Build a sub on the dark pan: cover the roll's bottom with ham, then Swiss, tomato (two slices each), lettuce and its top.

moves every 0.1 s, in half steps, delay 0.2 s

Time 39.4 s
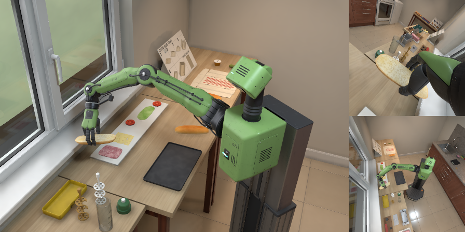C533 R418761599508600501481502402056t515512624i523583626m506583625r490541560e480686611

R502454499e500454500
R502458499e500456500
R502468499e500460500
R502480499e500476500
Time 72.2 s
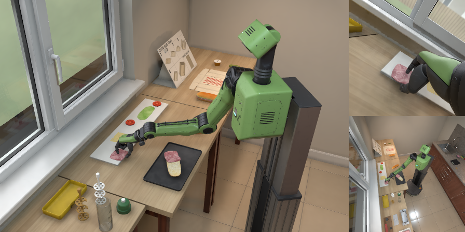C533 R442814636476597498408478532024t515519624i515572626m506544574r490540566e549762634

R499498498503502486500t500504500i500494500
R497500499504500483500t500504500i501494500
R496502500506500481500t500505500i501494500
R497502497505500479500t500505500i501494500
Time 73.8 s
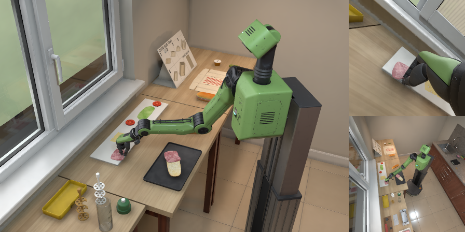C533 R443813636491600502406491532000t515537626i516553626m506544574r490540566e544761632

R496474501497500516500i501493498m500500497r500500497
R493460505498500518500m500500497r500501498
R491450505498498518500r500501498
R491444504500498517500
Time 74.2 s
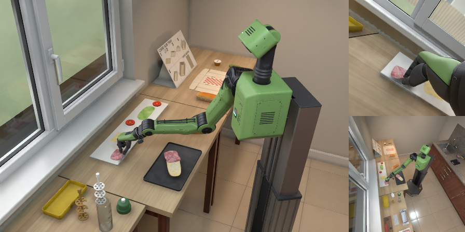C533 R442810636480598500407481532000t515537626i516552626m506544570r490540563e548762635

R494446502499498515500
R496452501500498513500
R498460501499498509500
R500476500500500504500
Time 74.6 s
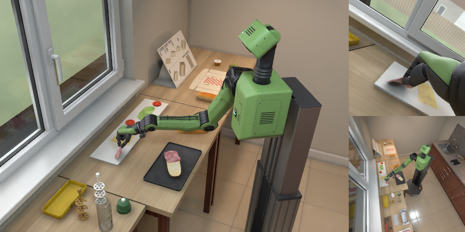C533 R440799637468595499410470531000t515537626i516552626m506544568r490541561e551762639

hold
hold
hold
hold
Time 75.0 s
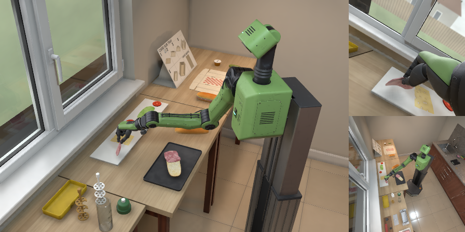C533 R440793637464593499411466531000t515537626i516552626m506544568r490541561e552761641

R524500491500498500500
R548500480500494500500
R573498466502490499500
R586496457502486499500
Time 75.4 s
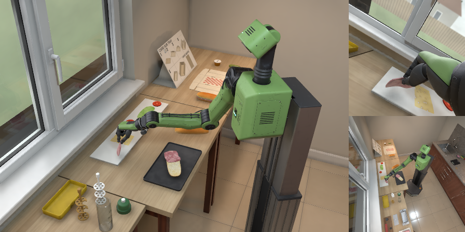C533 R441793636464593499411466530000t515537626i516552626m506544568r490541561e554761641

R594498450504482500500
R596500447506478500500
R597500445506476500500
R599500444506476500500
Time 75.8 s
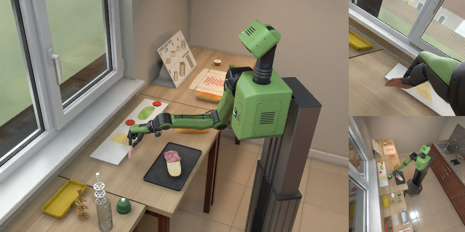C533 R456793630465593497409466523000t515537626i516552626m506544568r490541561e569763645

R602500447508474499500
R603502451509474501500
R605504454506476500500
R603506461506478500500
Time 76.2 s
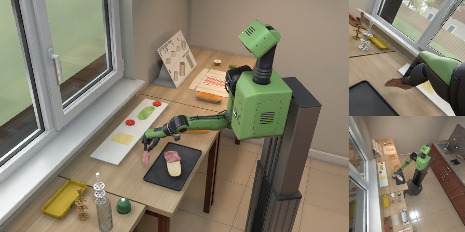C533 R478792618465594496406465503000t515537626i516552626m506544568r490541561e586763646

R590512473503482501500
R575522483499486503500
R555530494491492504500
R539536502488494507500
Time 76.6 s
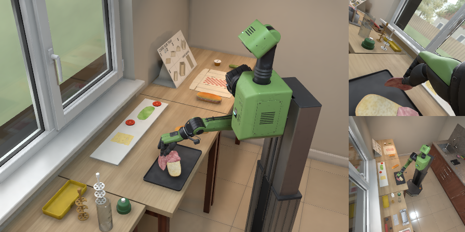C533 R497793610465594495407465487000t515537626i516552626m506544568r490541561e604759645

R533536507486494507500
R531536508486494509500
R530538506486494509500
R532540505489496511500
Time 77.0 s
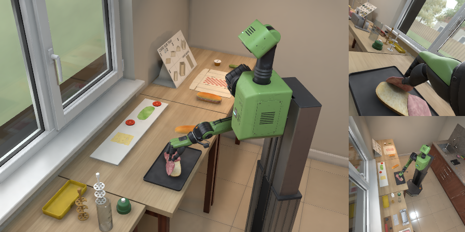C533 R507800609462591486410460485000t515537626i516552626m506544568r490541561e614753647

R536536506490496508500
R536528506492496507500
R525516504493498505500
hold
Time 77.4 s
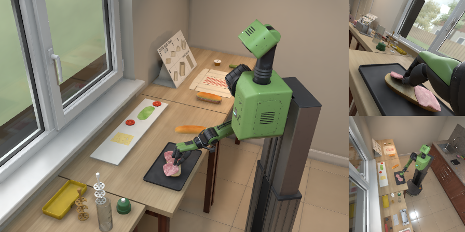C533 R513808610456587478413452485000t515537626i516552626m506544568r490541561e619750647

R502500499500500500500
hold
hold
R503496501
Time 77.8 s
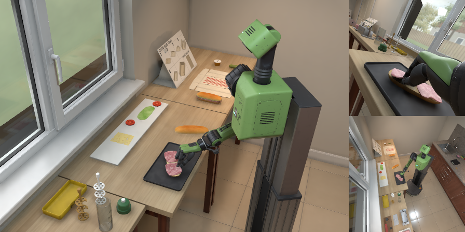C533 R516810610454585475415450486000t515537626i516552626m506544568r490541561e620749647

R504492500497498499500t500504498i500497499m500500501r500500501
R511492502496498500500t500498499i499505500m500500504r500499504
R518490504493496498500t500494499i498513501m500500505r500499505
R525488504491494499500t500495499i498516501m500500504
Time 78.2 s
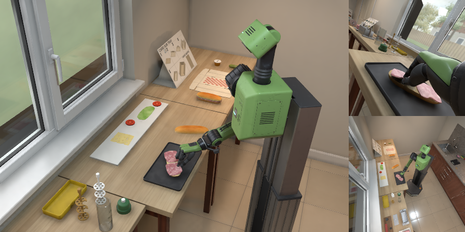C533 R517809610455585474414450485000t515536626i516552626m506544569r490541561e621748648

R527484505487494499500
R521474505482490498500i499505499m500500501
R513466506482488496500i500499498
R506476504486492497500
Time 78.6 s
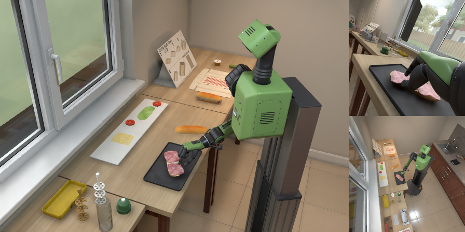C533 R521806610456584467415450486008t515531624i515564627m506544574r490540566e622744653

hold
R501498497
R501498497
R497496499t500495500i500505500
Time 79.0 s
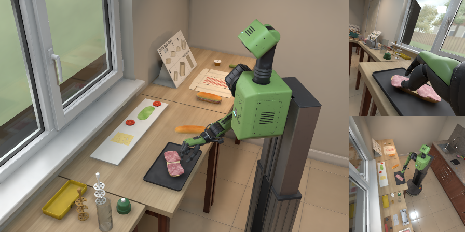C533 R523802611460581457414450486008t515530624i515563625m506544574r490540566e620738661

R478486508500496496500t500487500i500514500
R452472516503492490500t500483500i500517500
R430472530508498486500
R415480542511506485500
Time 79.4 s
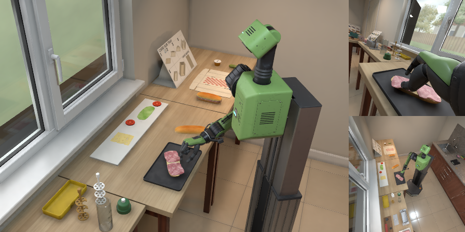C533 R522800611461581456414451485016t515525624i515568625m506544574r490540566e618738663

R411486553514516486500
R413492558515524488500
R415494564516530492500
R418498567515532494500
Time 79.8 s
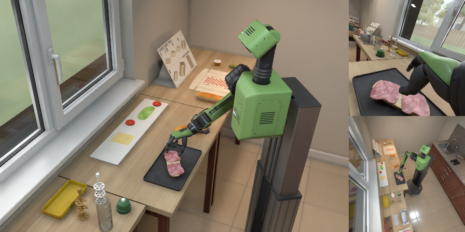C533 R509796618469587461410460483034t515513624i515581625m506544574r490540566e601734676

R418500567515534499500
R418502565515536501500
R416504566517536500500
R415506564517534500500
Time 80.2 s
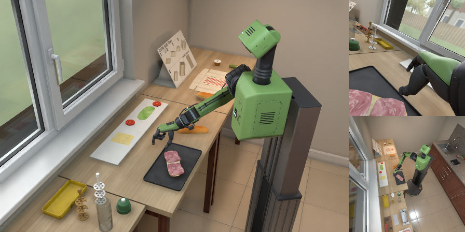C533 R489795634467592479406467501035t515512624i515581625m506544574r490540566e590736677

R412506563516532498500
R410508562516530496500
R407508560515526494500
R406508563512524493500
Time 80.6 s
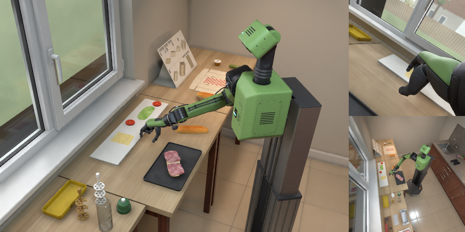C533 R473796649465594498408466520035t515512624i515581625m506544574r490540566e581746670

R406510563510522492500
R410512562509518490500
R417518557507514491500
R429526550505510492500
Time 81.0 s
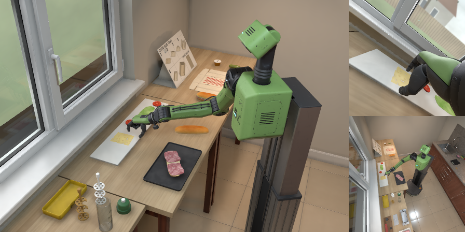C533 R454798662470595512412467533035t515512624i515581625m506544574r490540566e564754659

R451534535501506491500
R472536521501504491500
R488526509
R496508501499500498500
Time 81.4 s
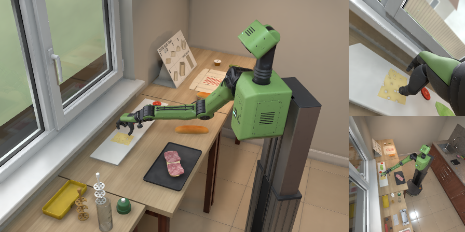C533 R440803672477596517413472540035t515512624i515581625m506544574r490540566e546753651

R502500499
hold
R502504499
R499518498498500501500
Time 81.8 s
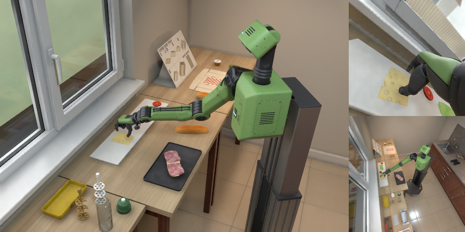C533 R439807673480596517412474540035t515512624i515581625m506544574r490540566e542753649

R501532497496498501500
R499528498
R502516499498500501500
R511504496498500501500
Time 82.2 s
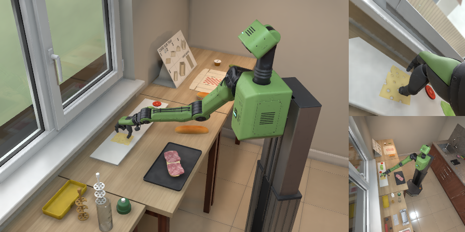C533 R439809673479597516412474541035t515512624i515581625m506544574r490540566e542753648

R524504491498500501500
R533504490498500501500
R534502489498500501500t501497500
R534502489498498501500
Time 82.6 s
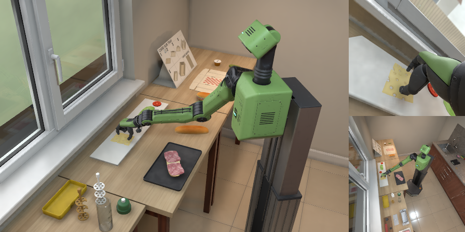C533 R441812672478597514412474540033t514515624i515581625m506544574r490540566e544754648

R532502488t501496500
R521498492498500501500t501496500
R513492495t500495501
R520486490
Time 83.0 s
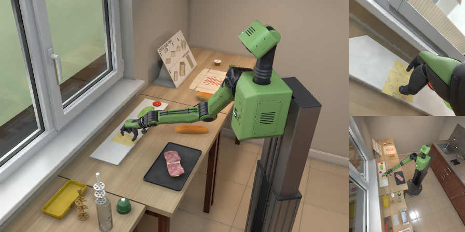C533 R447812670478597513412474540033t515515624i515581625m506544574r490540566e552756651

R536486482498498501500t499500500
R545500479494498502500t500502500
R544518481491498504500
R524526489493498503500t500501500
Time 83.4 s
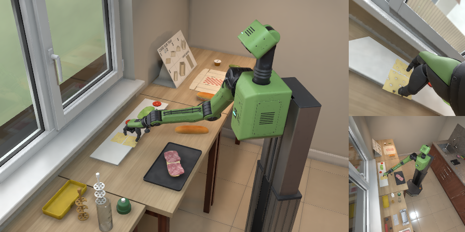C533 R452810668477597512412474540037t515510625i515581625m506544574r490540566e558756654

R504526499
R486516503
R479508506502500499500
R485502506
